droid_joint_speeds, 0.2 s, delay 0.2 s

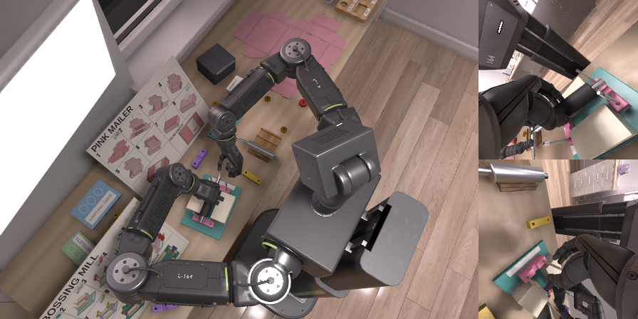R joints 88 41 -101 117 119 -66 -140, 355 -39 117, 14 59 -79, -94 -16 -29, 28, tips 13 19 105, 20 59 105, 5 60 105, -8 33 56, -18 33 50. L joints 93 36 -108 112 128 -70 -112, 344 63 108, 3 -22 -97, 98 18 -1, 23, tips 12 -20 104, 19 -55 105, 4 -56 105, -9 -36 47, -18 -35 43. Torso joints 681. Base. Camera 121 287 1178, 19 -33 -92, -84 -54 2

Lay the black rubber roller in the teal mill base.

[0.00, 0.00, 0.00, 0.00, 0.00, 0.00, 0.00, 0.66, 0.000, 0.000, 0.000, 0.000, 0.000, 0.000, 0.000, 0.000, 0.000, 0.000, 0.000, 0.000, 0.000, 0.000, 0.000, -0.06, -0.02, -0.02, -0.03, -0.05, 0.03, -0.02, 0.89, 0.000, 0.000, 0.000, 0.000, 0.000, 0.000, 0.000, 0.000, 0.000, 0.000, 0.000, 0.000, 0.000, 0.000, 0.000, 0.000, 0.000, 0.000, 0.00]
